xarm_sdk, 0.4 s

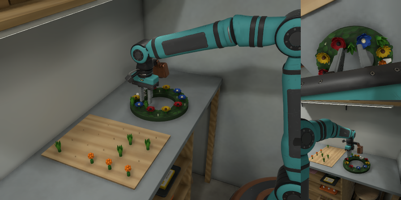R 702 94 76, 0 0 -100, 100 6 0, 32. Camera 36 915 692, 53 -68 -51, -80 -60 -4
arm.set_servo_cartesian([701.7, 93.7, 76.2, 179.8, -0.1, 93.4])
arm.set_gripper_position(248)

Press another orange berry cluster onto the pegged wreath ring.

arm.set_servo_cartesian([673.1, 188.0, 101.2, 179.9, 0.0, 96.5])
